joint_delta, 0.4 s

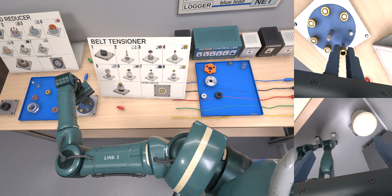R joints -17 126 17 112 -59 75 -152, 388 -354 256, 0 0 -100, 0 -100 0, 110. L joints 107 130 -108 79 -100 83 -157, 57 715 52, 0 0 -100, 95 -32 0, 13. Torso joints 434. Base. Camera -14 255 790, 28 28 -92, 52 -85 -10

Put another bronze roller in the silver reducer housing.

L502499493497500495500495 B500500500
